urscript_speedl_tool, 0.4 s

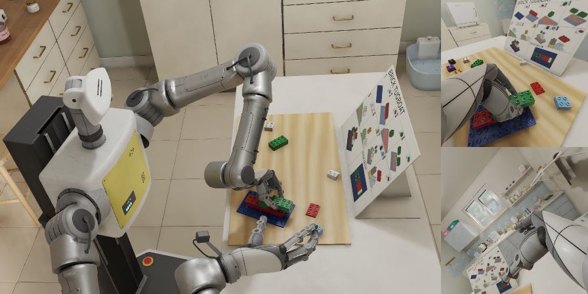R 47 874 679, 51 13 85, 86 -15 -49, 104, tips 9 -10 133, 25 112 135, 7 113 135, -11 113 131. L 45 1148 986, 44 86 -25, -48 -1 -88, 15, tips 15 -28 134, 17 -69 135, 7 -49 68, -11 -47 60. Camera 1216, -8 68 73, 99 11 0

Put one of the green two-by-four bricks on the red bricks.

speedl(in_tool([0.001, -0.001, 0.001, 0.00, 0.00, 0.00]), a=5) # right
rq_move(0) # right
set_thumb([0.000, 0.000, 0.000]) # right
set_index([0.000, 0.000, 0.000]) # right
set_middle([0.000, 0.000, 0.000]) # right
set_ring([0.000, 0.000, 0.000]) # right
speedl(in_tool([-0.005, 0.000, 0.004, 0.00, 0.00, 0.00]), a=5) # left
rq_move(255) # left
set_thumb([0.000, 0.000, 0.000]) # left
set_index([0.000, 0.000, 0.000]) # left
set_middle([0.000, 0.000, 0.000]) # left
set_ring([0.000, 0.000, 0.000]) # left
